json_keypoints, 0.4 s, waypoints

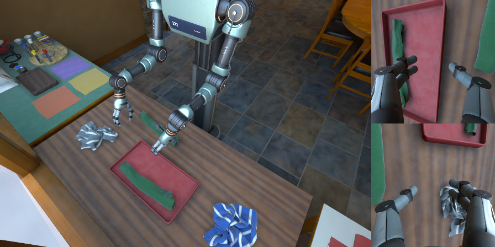R 550 -140 877, 33 26 -91, 94 -1 34, 63, tips 0 -41 146, 12 39 147, -12 40 147. L 558 156 877, 33 -27 -90, -94 0 -34, 63, tips 0 41 146, 12 -39 147, -12 -39 147. Base. Camera 871 567 1724, -49 -38 -78, -61 79 0
{"right": {"points": [510.4, -171.9, 985.3, 511.0, -139.9, 862.4, 589.3, -140.4, 890.9], "thumb": [0.0, -41.0, 145.6], "index": [11.5, 39.4, 146.6], "middle": [-11.5, 39.6, 146.7]}, "left": {"points": [518.3, 188.1, 985.8, 518.7, 155.8, 863.0, 596.8, 155.4, 891.5], "thumb": [0.0, 40.9, 145.5], "index": [11.5, -39.3, 146.6], "middle": [-11.5, -39.4, 146.5]}, "base": [0.0, 0.0, 0.000]}

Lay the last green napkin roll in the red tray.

{"right": {"points": [414.7, -166.5, 964.2, 376.5, -137.1, 846.1, 463.3, -138.1, 849.7], "thumb": [0.0, -42.8, 145.6], "index": [11.5, 41.2, 146.6], "middle": [-11.5, 41.9, 146.7]}, "left": {"points": [430.7, 164.9, 964.0, 391.7, 136.2, 845.9, 478.7, 135.5, 849.4], "thumb": [0.0, 42.7, 145.5], "index": [11.5, -41.2, 146.6], "middle": [-11.5, -42.0, 146.5]}, "base": [-0.1, 0.0, 0.000]}
